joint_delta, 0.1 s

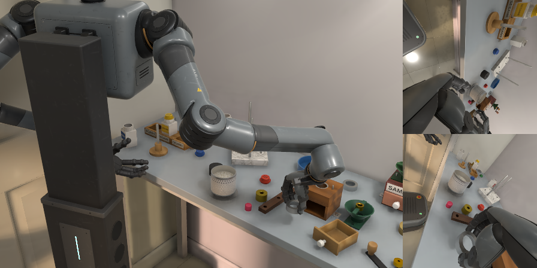R joints -48 35 40 90 95 -78 -96, 99 -588 71, -1 -1 -100, 76 64 -1, 43, tips 16 16 123, 26 75 125, 6 75 124, -13 41 63. L joints -57 29 -41 123 96 -31 42, 99 -68 143, 20 -91 35, -35 27 90, 96, tips 17 13 122, 29 -106 123, 6 -107 125, -18 -107 121. Torso joints 867. Base. Camera -967 -681 818, 84 30 -45, 34 -94 0

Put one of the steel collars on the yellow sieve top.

R460511489620509481531485t501516497i499491499m500492498r500500497 L500502499503496502505500 T499 B500500500
